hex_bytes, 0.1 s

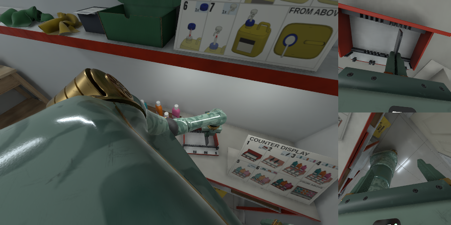R 399 604 -113, 0 100 0, 55 0 -84, 110. L 254 687 353, 0 100 0, 100 0 -7, 3. Base. Head 57 51. Camera 791, 0 78 62, 100 0 0

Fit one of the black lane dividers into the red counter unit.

8008008008008008000008008008008008007F1FFF800800800800800
